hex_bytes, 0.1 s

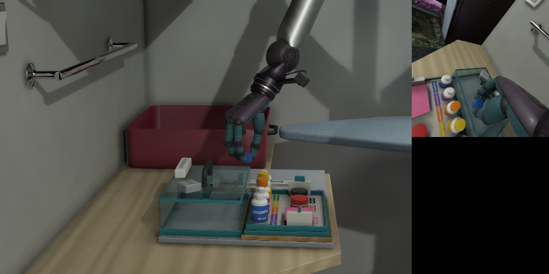R 83 384 1475, 0 100 0, -84 0 -54, 15, tips 14 31 124, 24 61 125, 6 62 125, -10 43 56, -22 41 51. Base. Camera 541, 0 23 97, 100 2 0

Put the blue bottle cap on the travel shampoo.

8A586382D8017FF723FEF800800800800800800800800800800800800800800800800800800
